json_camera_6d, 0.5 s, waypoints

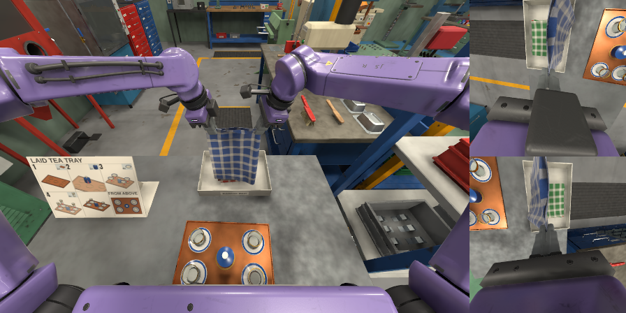R 80 -88 513, -24 45 86, -14 -89 42, 3. L -73 -87 512, 21 44 87, -12 90 -43, 3. Base. Head 0 50. Camera 1543, 0 -64 -77
{"right": {"position": [0.080, -0.088, 0.513], "rotation": [-0.960, 0.017, -0.279, -0.139, -0.895, 0.424], "gripper": 0.003}, "left": {"position": [-0.073, -0.087, 0.512], "rotation": [0.971, 0.017, -0.240, -0.122, 0.896, -0.427], "gripper": 0.003}, "base": [0.000, 0.000, 0.000], "head": [0.002, 0.872]}

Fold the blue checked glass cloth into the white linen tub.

{"right": {"position": [0.082, -0.142, 0.586], "rotation": [-0.960, 0.063, -0.272, -0.141, -0.950, 0.278], "gripper": 0.000}, "left": {"position": [-0.071, -0.141, 0.585], "rotation": [0.971, 0.056, -0.233, -0.122, 0.952, -0.281], "gripper": 0.000}, "base": [0.000, 0.000, 0.000], "head": [0.003, 0.872]}
